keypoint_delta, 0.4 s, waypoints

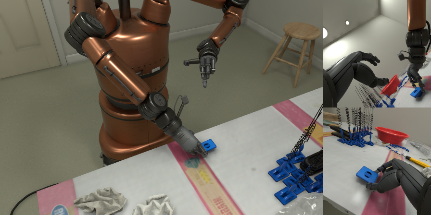R 132 661 542, 57 80 21, 41 -4 -91, 21, tips 14 15 105, 13 61 105, 5 38 53, -8 37 47. L 146 511 709, -7 46 -88, 13 88 45, 50, tips 12 -8 104, 20 -70 105, 5 -71 105, -8 -34 55. Camera 678, 0 67 75, 100 0 0

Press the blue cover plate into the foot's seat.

R500500500494501514506500486t500490500i500513500m500499504r500499503 L500500500501504502499496498t500500500i500500500m500500500r500500499
